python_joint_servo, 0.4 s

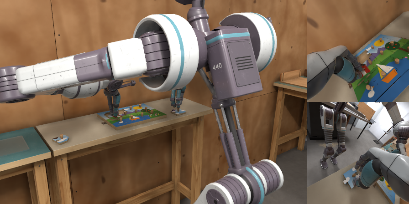R joints 122 63 -121 113 128 -61 -90, 515 -244 58, -1 3 -100, -50 86 4, 34, tips 21 30 153, 33 85 155, 9 85 155. L joints 94 54 -92 129 32 -65 73, 607 102 48, 5 -6 -100, -97 24 -6, 1, tips 21 -45 153, 34 -65 155, 9 -68 155. Torso joints 479. Base. Camera -664 704 552, 79 -53 -31, -56 -83 -1
right.servo_j([2.136, 1.108, -2.104, 1.970, 2.231, -1.066, -1.577])
right.gripper.move(0.034)
right.move_thumb(0.021, 0.030, 0.153)
right.move_index(0.033, 0.085, 0.155)
right.move_middle(0.009, 0.085, 0.155)
left.servo_j([1.644, 0.949, -1.607, 2.254, 0.567, -1.139, 1.280])
left.gripper.move(0.001)
left.move_thumb(0.021, -0.045, 0.153)
left.move_index(0.034, -0.065, 0.155)
left.move_middle(0.009, -0.068, 0.155)
torso.move(0.479)
base.move(0.000, 0.000, 0.000)

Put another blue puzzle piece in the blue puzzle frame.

right.move_thumb(0.021, 0.030, 0.154)
right.move_index(0.033, 0.086, 0.155)
right.move_middle(0.009, 0.084, 0.155)
left.servo_j([1.639, 0.947, -1.608, 2.249, 0.562, -1.136, 1.280])
left.gripper.move(0.000)
left.move_thumb(0.022, -0.050, 0.152)
left.move_index(0.033, -0.061, 0.154)
left.move_middle(0.009, -0.065, 0.153)
